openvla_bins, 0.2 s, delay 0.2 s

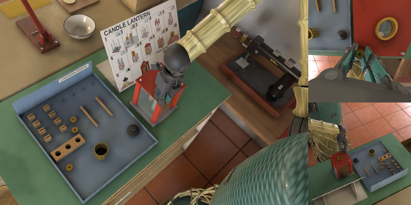R 33 -18 1014, -17 51 84, 87 -33 37, 21. Base. Camera 1056, 17 -51 -85

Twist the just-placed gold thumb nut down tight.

128 128 128 127 130 131 76 128 128 128
